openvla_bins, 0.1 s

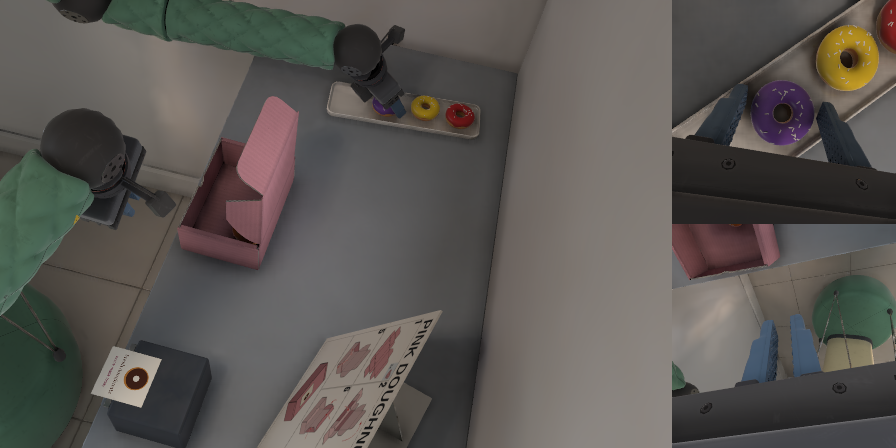R -286 -31 999, -4 25 97, -28 93 -25, 14. L 106 -251 1459, 34 26 91, 57 71 -41, 67. Base. Camera 1889, 8 -55 -83

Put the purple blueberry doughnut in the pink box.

128 128 128 128 128 128 32 128 128 129 128 128 128 155 128 128 128
